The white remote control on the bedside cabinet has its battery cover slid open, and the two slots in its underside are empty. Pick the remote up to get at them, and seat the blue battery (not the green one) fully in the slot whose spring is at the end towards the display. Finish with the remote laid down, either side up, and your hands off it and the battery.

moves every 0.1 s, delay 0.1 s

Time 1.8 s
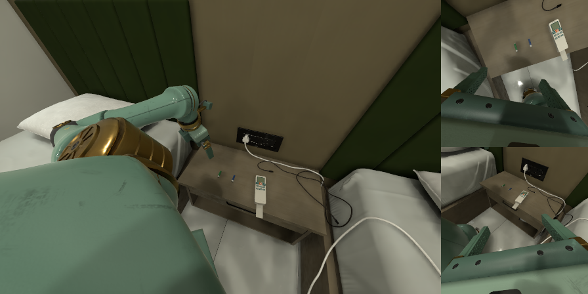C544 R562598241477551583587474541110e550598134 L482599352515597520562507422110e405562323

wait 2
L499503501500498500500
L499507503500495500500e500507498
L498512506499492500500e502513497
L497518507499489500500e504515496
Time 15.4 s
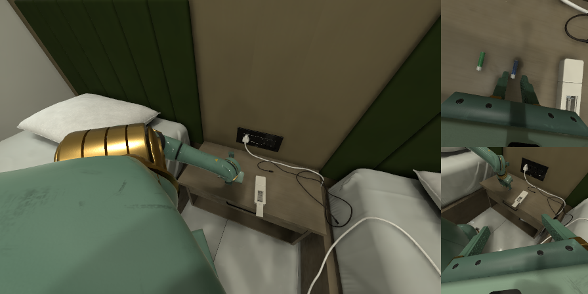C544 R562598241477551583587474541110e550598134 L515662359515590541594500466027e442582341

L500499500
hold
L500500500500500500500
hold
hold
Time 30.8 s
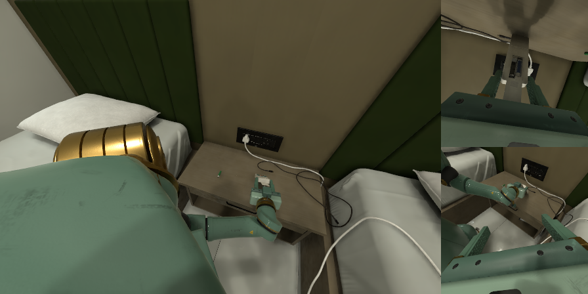C544 R562598241477551583587474541110e550598134 L548643343520529593402500521052e466616286

L497516486481500504500
L497517487481500504500
L497516489481500504500e503500493
L498516490481500504500e505500495
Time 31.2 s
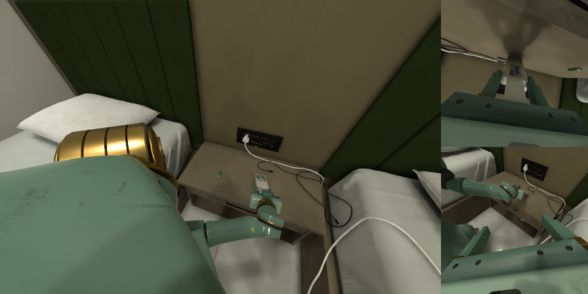C544 R562598241477551583587474541110e550598134 L547650337518554582402500521052e466616281

L498516491481500504500e507500495
L498517491481500504500e509500494
L498517492481500504500e511499495
L498518492480500504500e513499497
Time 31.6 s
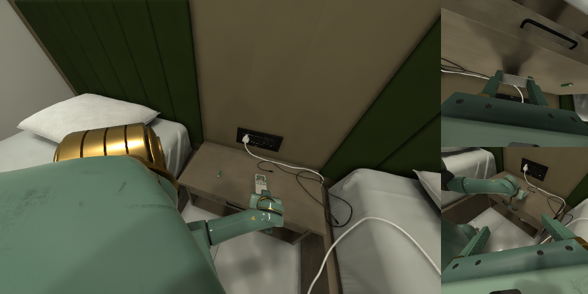C544 R562598241477551583587474541110e550598134 L546658333514575565402500521052e468616278

L498518493481500504500e515499499
L499517495482500504500e515499501
L499516495484499504500e515499502
L499512497488500503500
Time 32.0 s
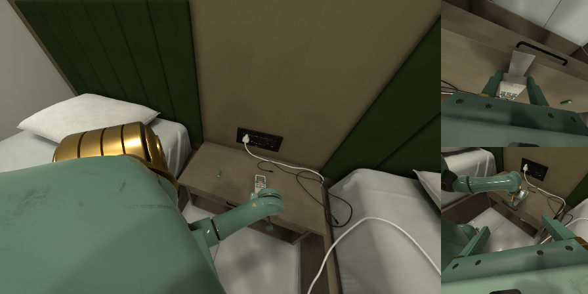C544 R562598241477551583587474541110e550598134 L546665330509590542402500521052e474616278

L499508498492500502500
L499503499
L499501499
hold
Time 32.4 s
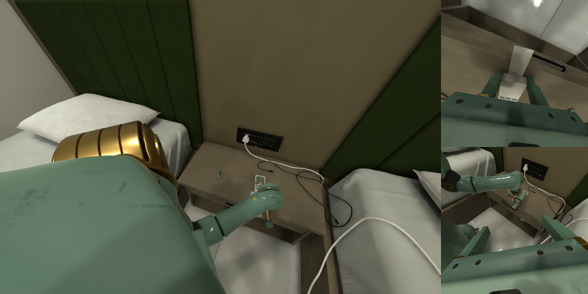C544 R562598241477551583587474541110e550598134 L545668329507594534402500521052e477615279

hold
L500499500500500500523
hold
hold
hold
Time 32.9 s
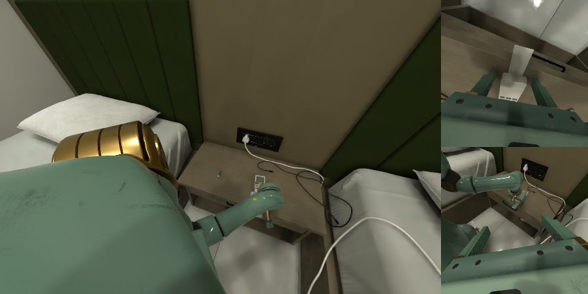C544 R562598241477551583587474541110e550598134 L545668329507594534402500521075e477615279

L500498499
L499494499
L499487498
L498478496
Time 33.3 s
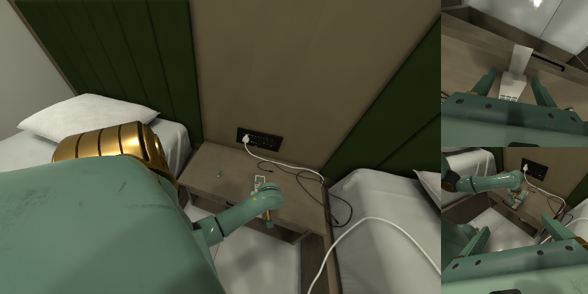C544 R562598241477551583587474541110e550598134 L545667329507594534402500521075e477615278

L499479495e500499496
L500489497e494501512
L500497500e490502524
L500499501500500500535e489502527
